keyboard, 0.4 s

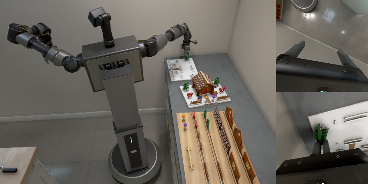R 363 1105 1708, -1 100 0, 2 0 -100, 6. L -773 856 1395, 0 100 0, -97 0 -24, 110. Base. Camera 1189, -7 67 74, 100 10 0

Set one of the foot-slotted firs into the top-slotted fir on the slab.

R> f10 x3
